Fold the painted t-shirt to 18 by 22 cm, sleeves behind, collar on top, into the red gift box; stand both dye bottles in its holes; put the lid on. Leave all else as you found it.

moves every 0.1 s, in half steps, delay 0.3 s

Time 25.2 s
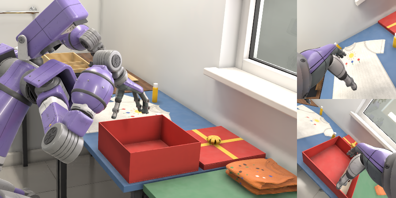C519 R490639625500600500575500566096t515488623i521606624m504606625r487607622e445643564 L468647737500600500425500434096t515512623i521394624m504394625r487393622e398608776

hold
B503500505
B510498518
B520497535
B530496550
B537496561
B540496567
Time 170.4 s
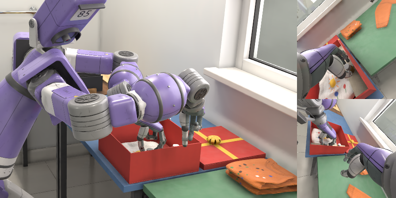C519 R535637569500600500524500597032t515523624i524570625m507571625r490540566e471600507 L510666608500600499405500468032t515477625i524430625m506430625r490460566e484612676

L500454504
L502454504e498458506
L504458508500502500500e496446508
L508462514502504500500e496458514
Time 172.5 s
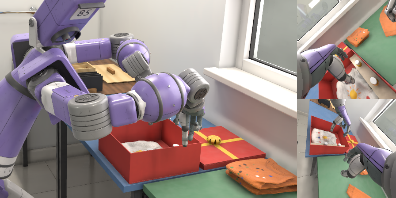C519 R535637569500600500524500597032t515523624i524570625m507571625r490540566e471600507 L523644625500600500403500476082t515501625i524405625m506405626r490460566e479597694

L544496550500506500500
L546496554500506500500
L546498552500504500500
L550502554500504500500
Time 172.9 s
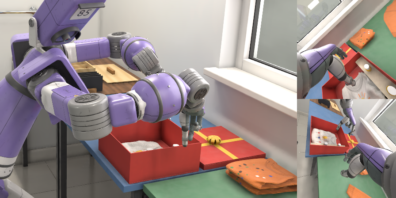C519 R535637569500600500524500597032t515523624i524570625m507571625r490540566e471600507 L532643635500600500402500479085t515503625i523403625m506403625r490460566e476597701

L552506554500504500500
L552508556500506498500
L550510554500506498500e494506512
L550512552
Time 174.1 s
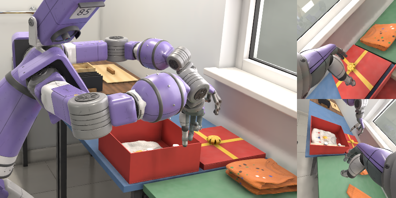C519 R535637569500600500524500597032t515523624i524570625m507571625r490540566e471599507 L561650666500600500401500488085t515503625i523403625m506403625r490460566e474605706

L520532510
L512518506
hold
L500500500
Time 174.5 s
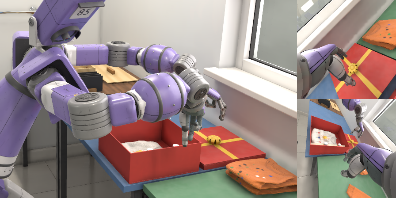C519 R535637569500600500524500597032t515523624i524570625m507571625r490540566e471599507 L567657669500600500401500488085t515503625i523403625m506403625r490460566e476609703

hold
L500502500t500499500i500503500m500502500
L504506502t500497500i500505500m500505500
L510512504i500505500
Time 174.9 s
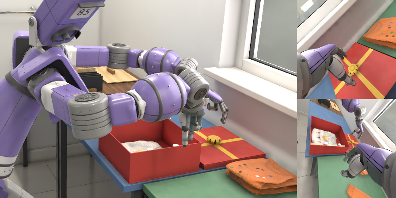C519 R535637569500600500524500597032t515523624i524570625m507571625r490540566e471599507 L568659670500600501401500488085t515503625i523403625m506403625r490460566e476610702

L514518506t500497500m500504500
L518522508t500498500
L516528508498500500500i500502500
L514534506t500493500i500505500m500504499r500500498e508514486
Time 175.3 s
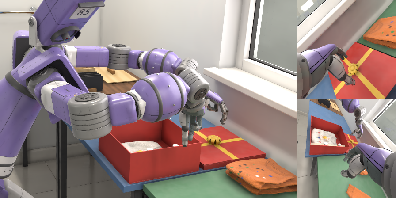C519 R535637569500600500524500597032t515523624i524570625m507571625r490540566e471599507 L569661671500600500401500488077t515500625i523408625m506408625r490460566e477611701

L512538506t500501500i501500500m501500500r500500501e508512486
L510538506t500495500i500502500m500503500r500500499
L506538502500500500500t500502499i500497500m500498500r500500501
L502540500i500498500
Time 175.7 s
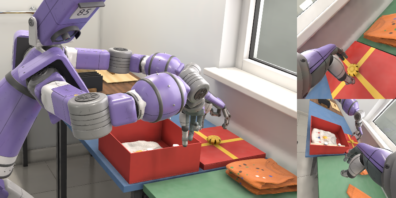C519 R535637569500600500524500597032t515523624i524570625m507571625r490540566e471600507 L572667672500600500401500489070t515496625i523412625m506411625r490460565e478614697

L502538500
L500532502
L500526500
L500518500
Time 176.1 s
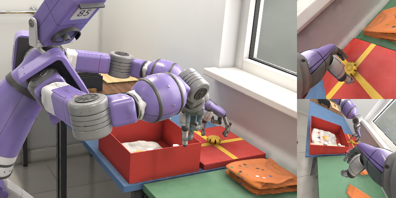C519 R535637569500600500524500597032t515523624i524570625m507571625r490540566e471600507 L573675672500600499401500489073t515497624i523409625m506409625r490460566e478618695

hold
L500504500
hold
hold
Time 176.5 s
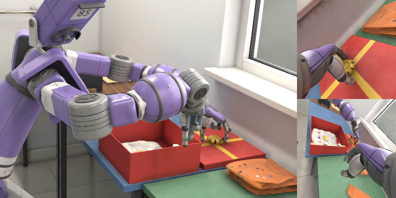C519 R535637569500600500524500597032t515523624i524570625m507571625r490540566e471600507 L573680673500600500401500488074t515497624i524409625m506409625r490460566e478621694

Lt500495500i500503500m500503500
Lt500493500i500505500m500505500
Li500505500m500505500
Lt500494500i500505500m500505500
Lt500495500i500505500m500505500
Lt500495500i500505500m500505500
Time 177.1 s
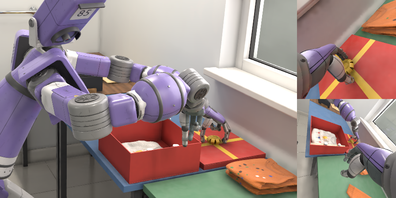C519 R535637569500600500524500597032t515523624i524570625m507571625r490540566e471600507 L573680672500600500401500488065t515492624i524412625m506412625r490460566e478621694

Lt500496500i500505500m500505500
Lt500496500i500505500m500505500
Lt500496500i500505500m500505500
Li500505500m500499500
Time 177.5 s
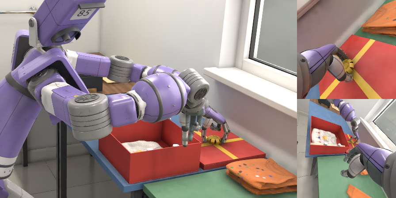C519 R535637569500600500524500597032t515523624i524570625m507571625r490540566e471600507 L573680672500600500401500488053t515487624i524418625m506418625r490460566e478621694

Lt500501500i500505500m500498500
Lt500497500i500501500m500502500
Lt501489499i500504499m500507499r500500498
Lt501480497i499507499m500510498r500500497
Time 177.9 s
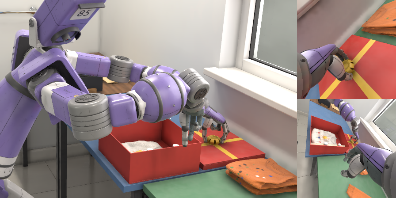C519 R535637569500600500524500597032t515523624i524570625m507571625r490540566e471600507 L573680673500600500401500488047t515484624i524424626m506420625r490460566e478621694

Lt502480496i499509498m500509498
Lt502480496i499511499m500511498r500500497
Li499511498r500500497
hold
